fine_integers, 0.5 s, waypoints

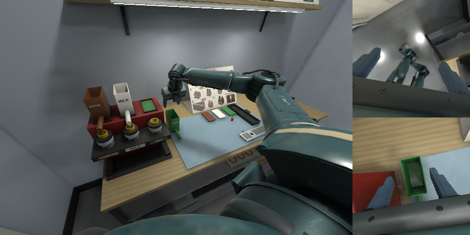R 586 -345 182, 40 -10 -91, -20 -98 2, 67. L 340 400 350, 0 -1 -100, 64 -76 1, 110. Base. Head -34 38. Camera 101 -48 529, 65 -44 -62, -56 -83 0
58638,-34466,18213,30009,-2951,6492,6748,33966,40009,34973,29424,10756,-21,11000,0,0,0,-5928,6627

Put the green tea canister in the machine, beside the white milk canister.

58153,-34552,8204,29998,-2970,6811,6748,33957,39991,34987,29424,10757,-22,11000,-8,-9,-1,-5908,6622
